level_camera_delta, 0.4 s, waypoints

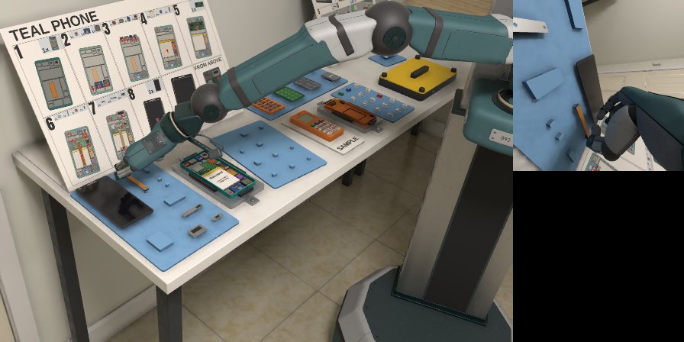R -219 671 919, -45 78 43, -69 0 -73, 5, tips 18 33 106, 18 62 108, 6 44 74. Base. Camera 1507, 4 58 81, 100 -7 0

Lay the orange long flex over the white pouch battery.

R499524502501500501501t500500500i500500500m500500500 B500500500
